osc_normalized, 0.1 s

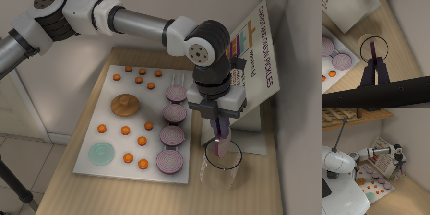R 837 145 198, 26 -11 -96, 89 -37 28, 7. Base. Camera 765 -260 717, -11 66 -75, 99 15 -1

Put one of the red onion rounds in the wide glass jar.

[0.000, -0.002, 0.002, 0.004, 0.009, -0.001, 1.00, 0.000, 0.000, 0.000]
